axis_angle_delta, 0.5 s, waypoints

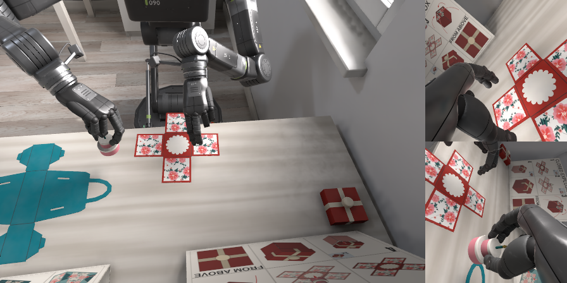R 613 -134 116, 34 -1 -94, 27 96 9, 25, tips 14 26 124, 23 64 125, 6 67 125, -10 43 56, -22 42 51. L 547 87 56, 18 18 -97, -98 7 -17, 85, tips 15 3 124, 24 -96 125, 6 -97 126, -10 -41 66, -21 -39 59. Base. Camera 979 68 638, -55 8 -83, 7 100 6

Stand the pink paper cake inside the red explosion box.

right position: -2.5 7.2 -1.0; rotation: -0.01 0.01 1.00 8.2; gripper: 1.0; thumb: 0.1 1.1 -0.3; index: -0.1 -0.4 -0.1; middle: 0.0 -0.5 -0.2; ring: 0.0 0.0 0.0; little: 0.0 0.0 0.0
left position: -5.1 -1.7 -1.0; rotation: 0.13 -0.74 -0.66 22.2; gripper: 7.7; thumb: 0.0 -0.4 0.0; index: 0.0 0.4 0.0; middle: 0.0 0.4 0.0; ring: 0.0 0.0 0.1; little: 0.0 0.0 0.0
base: 0.0 0.0 0.0
